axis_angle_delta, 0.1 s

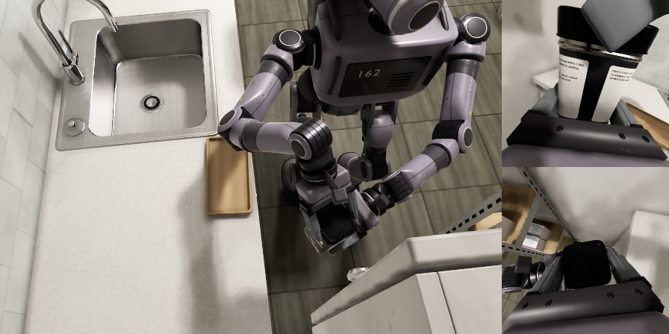R 569 -234 265, 53 24 -81, 42 -91 0, 81. L 566 -243 165, 42 -90 -12, -90 -43 6, 78. Camera 799 -415 1063, -43 2 -90, 10 99 -2

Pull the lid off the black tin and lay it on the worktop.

right position: 0.0 0.0 1.0; rotation: 0.01 0.54 -0.84 0.2; gripper: 7.1
left position: 0.0 0.0 0.1; rotation: -0.14 -0.10 0.99 0.2; gripper: 6.8
